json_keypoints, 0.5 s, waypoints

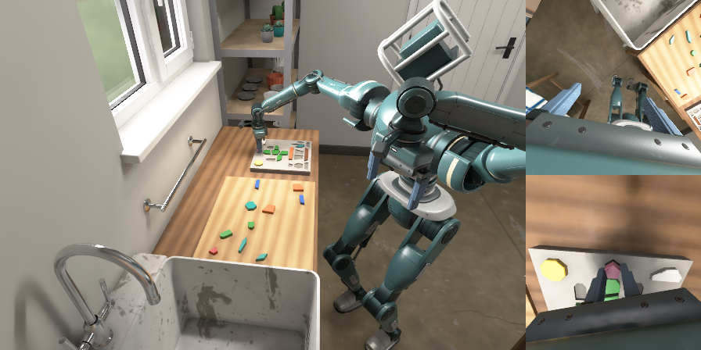R 281 -670 50, -1 0 -100, -29 -96 0, 26. L 381 239 451, 0 0 -100, 0 -100 0, 110. Base. Camera 867 614 887, -35 -74 -58, -90 44 -3
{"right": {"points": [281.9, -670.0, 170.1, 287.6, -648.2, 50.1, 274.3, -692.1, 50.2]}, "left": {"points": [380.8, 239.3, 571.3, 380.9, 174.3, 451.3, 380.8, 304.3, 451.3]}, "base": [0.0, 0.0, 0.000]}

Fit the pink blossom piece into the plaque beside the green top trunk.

{"right": {"points": [282.2, -669.4, 159.6, 284.6, -660.2, 39.6, 278.5, -679.7, 39.7]}, "left": {"points": [380.8, 239.3, 571.3, 380.8, 174.4, 451.3, 380.7, 304.4, 451.3]}, "base": [-0.3, 0.1, 0.000]}
